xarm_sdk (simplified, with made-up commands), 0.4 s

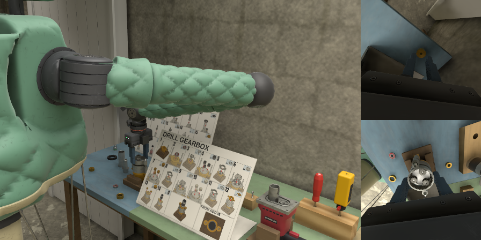R 523 -23 121, 1 0 -100, 98 -18 1, 57. L 912 315 49, 0 0 -100, 96 28 0, 25. Base. Camera -545 -955 762, 78 53 -32, 57 -82 1
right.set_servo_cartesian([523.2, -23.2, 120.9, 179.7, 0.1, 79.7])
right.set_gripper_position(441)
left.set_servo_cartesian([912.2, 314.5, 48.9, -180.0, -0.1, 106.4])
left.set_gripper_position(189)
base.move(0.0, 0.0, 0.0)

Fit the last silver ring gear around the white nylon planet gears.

right.set_servo_cartesian([522.6, -22.7, 114.7, 180.3, -0.2, 79.8])
right.set_gripper_position(364)
left.set_servo_cartesian([912.2, 314.3, 48.8, -179.9, -0.1, 106.4])
base.move(-0.1, 0.0, 0.0)
